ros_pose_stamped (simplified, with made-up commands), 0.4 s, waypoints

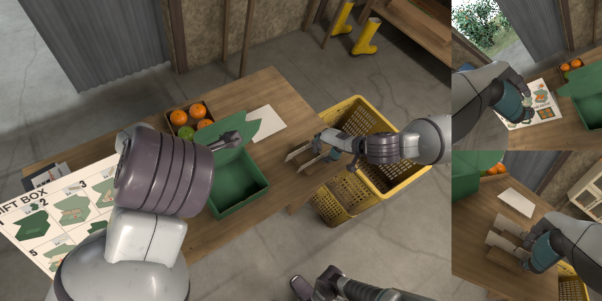R 442 -288 59, 4 -1 -100, 98 -18 4, 26, tips 21 35 154, 30 81 155, 6 81 154. L 588 265 438, 0 0 -100, -100 0 0, 26, tips 21 -34 154, 30 -81 155, 6 -81 154. Base. Camera 353 322 910, 34 -35 -87, -66 -75 5
right_pose: {position: {x: 0.4422, y: -0.2880, z: 0.0592}, orientation: {x: 0.769, y: 0.639, z: 0.011, w: 0.016}}
right_gripper: {position: 0.0260}
right_thumb: {thumb_x: 0.0211, thumb_y: 0.0347, thumb_z: 0.1537}
right_index: {index_x: 0.0297, index_y: 0.0811, index_z: 0.1546}
right_middle: {middle_x: 0.0059, middle_y: 0.0812, middle_z: 0.1543}
left_pose: {position: {x: 0.5877, y: 0.2650, z: 0.4378}, orientation: {x: -0.707, y: 0.707, z: -0.001, w: 0.001}}
left_gripper: {position: 0.0263}
left_thumb: {thumb_x: 0.0214, thumb_y: -0.0344, thumb_z: 0.1537}
left_index: {index_x: 0.0296, index_y: -0.0811, index_z: 0.1545}
left_middle: {middle_x: 0.0060, middle_y: -0.0811, middle_z: 0.1542}
base: {forward: 0.0000, left: 0.0000, turn_left: 0.000}

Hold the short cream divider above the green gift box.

right_pose: {position: {x: 0.4423, y: -0.2880, z: 0.0527}, orientation: {x: 0.769, y: 0.639, z: 0.012, w: 0.016}}
right_gripper: {position: 0.0245}
right_thumb: {thumb_x: 0.0212, thumb_y: 0.0368, thumb_z: 0.1532}
right_index: {index_x: 0.0297, index_y: 0.0809, index_z: 0.1546}
right_middle: {middle_x: 0.0060, middle_y: 0.0810, middle_z: 0.1540}
left_pose: {position: {x: 0.5878, y: 0.2652, z: 0.4377}, orientation: {x: -0.707, y: 0.707, z: -0.001, w: 0.001}}
left_gripper: {position: 0.0259}
left_thumb: {thumb_x: 0.0213, thumb_y: -0.0345, thumb_z: 0.1537}
left_index: {index_x: 0.0296, index_y: -0.0810, index_z: 0.1546}
left_middle: {middle_x: 0.0060, middle_y: -0.0811, middle_z: 0.1540}
